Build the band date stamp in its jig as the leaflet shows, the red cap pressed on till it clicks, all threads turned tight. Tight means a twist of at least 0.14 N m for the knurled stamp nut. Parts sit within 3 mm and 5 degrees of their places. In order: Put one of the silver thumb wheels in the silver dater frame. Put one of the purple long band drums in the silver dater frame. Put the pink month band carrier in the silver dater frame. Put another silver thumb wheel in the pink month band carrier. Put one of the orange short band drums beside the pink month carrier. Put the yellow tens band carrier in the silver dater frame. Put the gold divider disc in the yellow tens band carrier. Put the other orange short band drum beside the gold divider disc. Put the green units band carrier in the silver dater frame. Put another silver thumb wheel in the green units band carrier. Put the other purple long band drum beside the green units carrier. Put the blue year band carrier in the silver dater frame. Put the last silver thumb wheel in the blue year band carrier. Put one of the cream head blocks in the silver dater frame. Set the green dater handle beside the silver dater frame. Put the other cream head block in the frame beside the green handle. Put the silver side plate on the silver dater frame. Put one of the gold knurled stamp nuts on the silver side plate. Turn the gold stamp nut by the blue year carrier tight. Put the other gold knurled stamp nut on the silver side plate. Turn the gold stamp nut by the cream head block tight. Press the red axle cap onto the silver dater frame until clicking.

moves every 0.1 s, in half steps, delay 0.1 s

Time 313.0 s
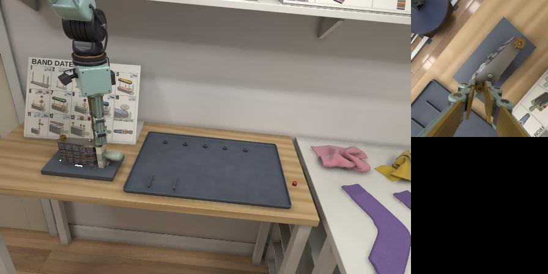C531 R426625459500600500459500591019e415456377

R500500500500580500500
R500500500500580500500
R500500500500580500500
R500498500500580500500
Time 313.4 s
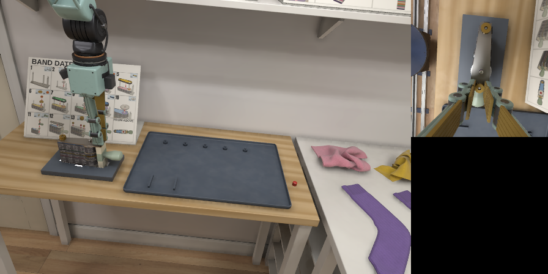C531 R426625459500600500526500597019e415456378

R500498500502580500500
R500498500502578500500
R500498500502580500500
R500498500500580502500
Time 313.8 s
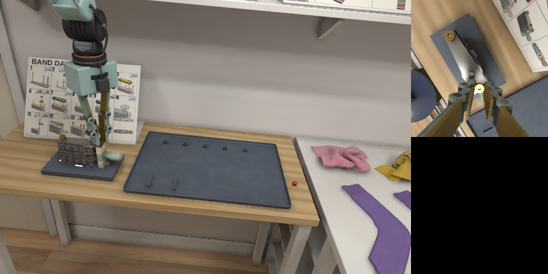C531 R426625459500600500577500564019e415456377

R500500500500580502500
R500500500500576500500
R500500500500546500500
R500500500500516500500
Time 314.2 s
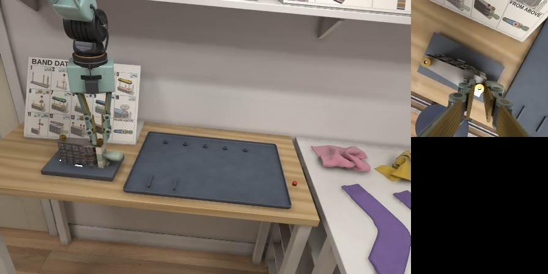C531 R426625459500600500598500518018e415456377

hold
hold
R500500500500502500511
hold
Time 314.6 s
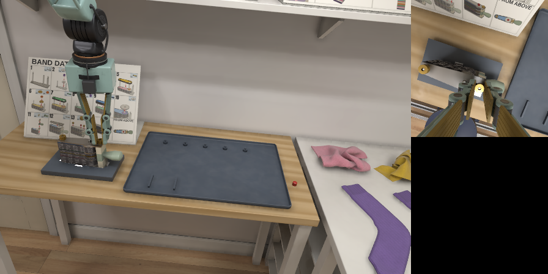C531 R426625459500600500599500512018e415456377

hold
hold
R500498500
R500488500
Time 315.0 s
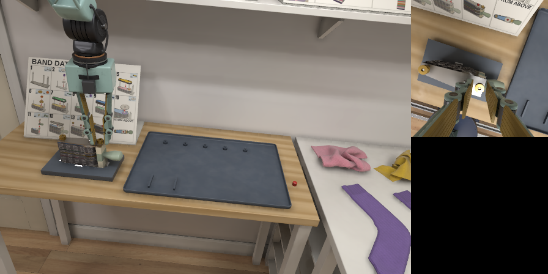C531 R426625459500600500599500511030e415456377

R502476500
R516472499500498500500
R536474498500496500500
R564486497500494500500
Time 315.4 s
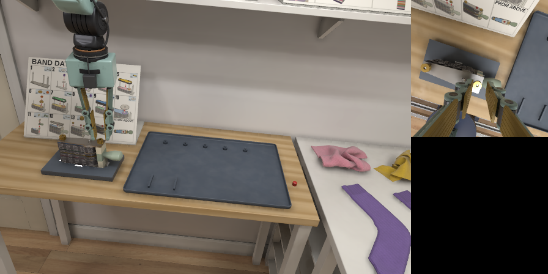C531 R429620459500600500599500512030e415454375

R587496497500490500500
R601506497498488500500
R606508494498486498500
R609512495499482496500
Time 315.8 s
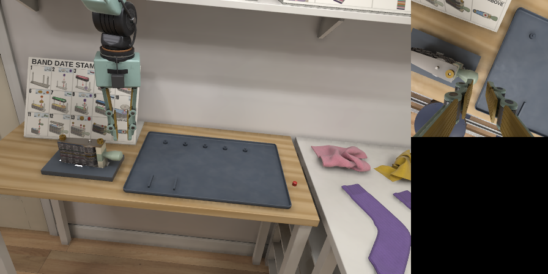C531 R448620458499600500598501520030e424455374

R609514495501482496500
R609516495501482496500
R609516495501480496500
R607514496499478496500
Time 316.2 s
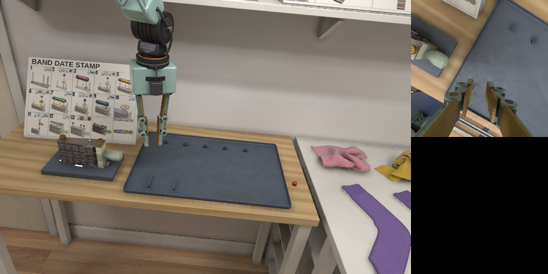C531 R474623457498600500594501535030e440459376

R606516494499478496500
R609514495501478496500
R609514495501476496500
R607516496501476496500
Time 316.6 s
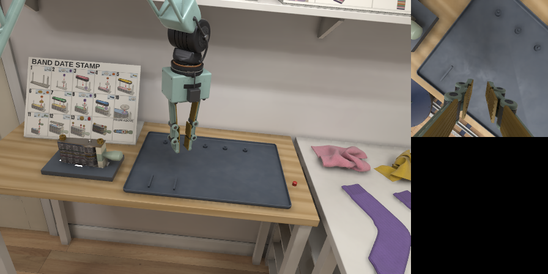C531 R498626456498600500586502551030e453465378

R607516496499476494500
R607514496499478494500
R607516496501478496500
R609516495501476496500
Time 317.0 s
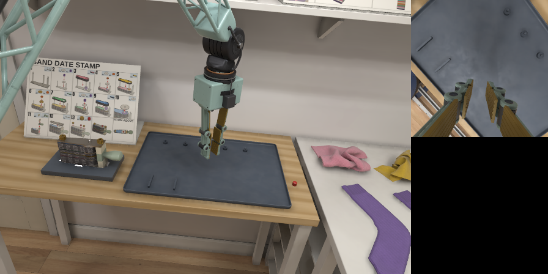C531 R521629454498600500576502565030e467472380

R609514495501476496500
R609514497501478496500
R609516495501480496500
R607518496501480496500
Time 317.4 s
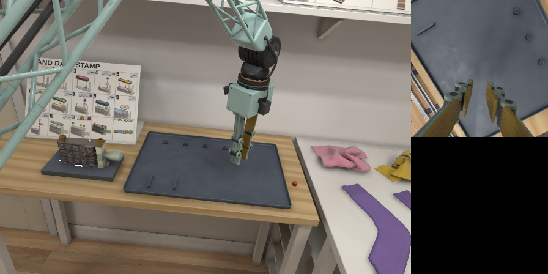C531 R544632453498600500563502577030e481481381

R607516496501480494500
R607516496501482494500
R607516497501484496500
R605518496501486496500
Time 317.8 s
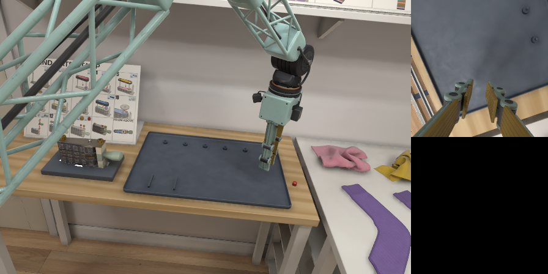C531 R564635452498600500553501585030e491489381

R597520497501488496500
R579520498501490496500
R561518500501492496500
R538514499
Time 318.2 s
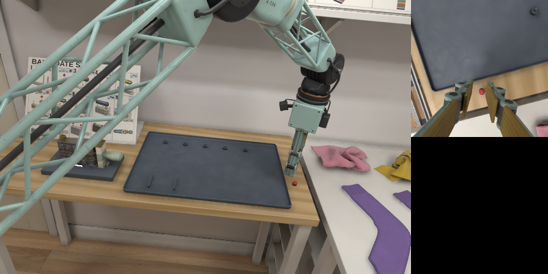C531 R584639451498600500546501589030e504502382

R523512502
R511508502
R504506501
hold
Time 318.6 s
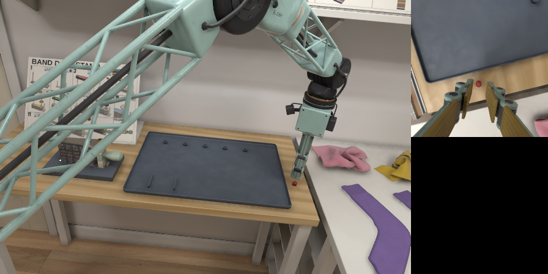C531 R588641451499600500545500589030e507507382

R500500500
hold
hold
R500506500
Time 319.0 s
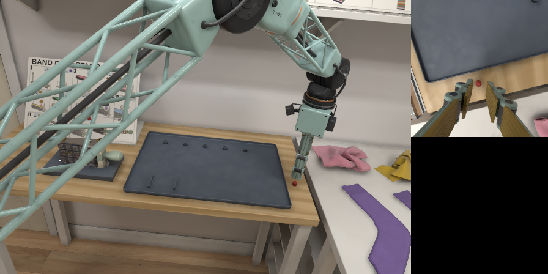C531 R588641451500600500545500589030e507506382

R500512498
R500522498
R500530498
R500532498
